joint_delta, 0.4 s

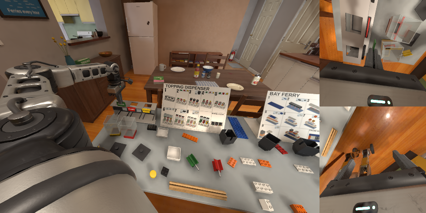R joints 105 79 -100 143 -85 90 -116, 270 -260 260, 0 0 -100, 0 -100 0, 110. L joints 85 94 -94 77 -87 81 -72, 314 625 192, 0 0 -100, -81 -59 0, 2. Torso joints 474. Base. Head 45 38. Camera 101 61 580, 56 56 -61, 71 -71 0

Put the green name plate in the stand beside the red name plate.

L467452492318542473361498 B500500500
